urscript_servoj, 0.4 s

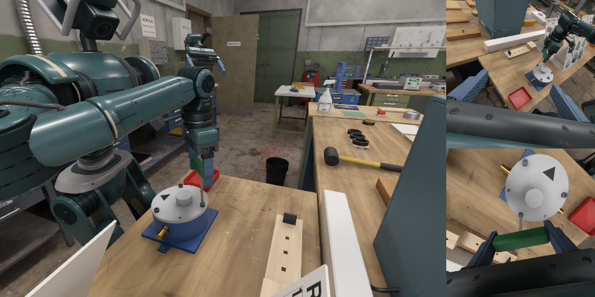R joints 85 51 -77 114 -89 100 -153, 412 -202 186, 1 0 -100, -59 81 -1, 79. L joints 41 67 5 134 -69 77 7, 348 193 394, 45 -74 -50, -83 -56 8, 110. Torso joints 440. Base. Camera 534 -627 443, -14 90 -40, 99 16 0
servoj([1.4886, 0.8854, -1.3411, 1.9970, -1.5579, 1.7444, -2.6667]) # right
rq_move(71) # right
servoj([0.7114, 1.1682, 0.0942, 2.3351, -1.2048, 1.3361, 0.1297]) # left
rq_move(0) # left
set_torso([0.440])
set_base([0.000, 0.000, 0.0000])

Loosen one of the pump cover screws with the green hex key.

servoj([1.4987, 0.8755, -1.3257, 1.9889, -1.5419, 1.7680, -2.1042]) # right
rq_move(93) # right
